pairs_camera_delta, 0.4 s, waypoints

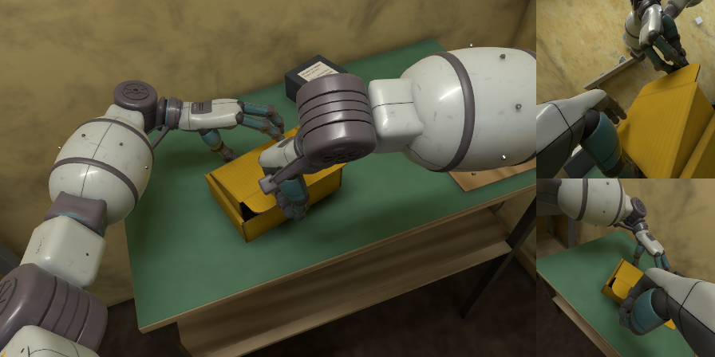R 45 50 685, 20 74 65, -49 -50 71, 0, tips 21 51 153, 30 65 155, 6 62 152. L -26 -68 866, 63 46 62, -77 44 45, 97, tips 19 2 153, 30 -115 155, 6 -116 155. Base. Camera 710, -10 -63 -77

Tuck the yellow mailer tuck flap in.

R: position x=-1 y=+18 z=+37 rotation rx=+12.7 ry=-7.5 rz=+4.1 thumb thumb_x=+1 thumb_y=+4 thumb_z=-1 index index_x=+0 index_y=-3 index_z=-1 middle middle_x=+0 middle_y=+5 middle_z=+2 | L: position x=+0 y=+1 z=+2 rotation rx=-0.2 ry=+0.0 rz=-0.1 grip=-13 thumb thumb_x=+6 thumb_y=-4 thumb_z=+1 index index_x=+0 index_y=+0 index_z=+0 middle middle_x=+0 middle_y=+0 middle_z=+0 | base forward=+0 left=+0 turn_left=+0.0
